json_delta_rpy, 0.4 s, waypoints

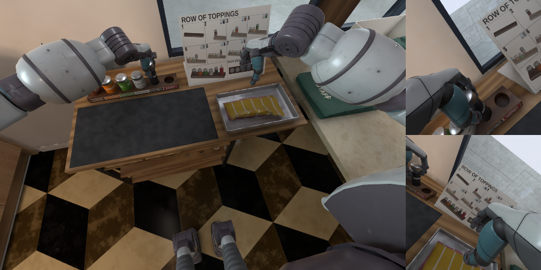R 627 -299 957, 0 -1 -100, 100 0 0, 63, tips 22 16 154, 34 100 155, 10 100 155. L 828 97 872, 9 -2 -100, -98 16 -9, 34, tips 22 -29 153, 34 -83 155, 9 -82 154. Base. Camera 177 -13 1420, 43 -10 -90, -21 -98 0

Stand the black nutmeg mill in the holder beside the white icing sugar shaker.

{"right": {"position": {"x": 0.3, "y": 0.1, "z": 0.0}, "thumb": {"thumb_x": 0.1, "thumb_y": 0.1, "thumb_z": 0.0}, "index": {"index_x": 0.1, "index_y": 0.1, "index_z": 0.0}}, "left": {"position": {"x": 0.3, "y": -0.8, "z": -24.0}, "grip": 0.16, "thumb": {"thumb_x": 1.6, "thumb_y": -18.0, "thumb_z": -4.1}, "index": {"index_x": -1.5, "index_y": 9.8, "index_z": -2.8}, "middle": {"middle_x": -0.3, "middle_y": 7.7, "middle_z": -2.7}}}
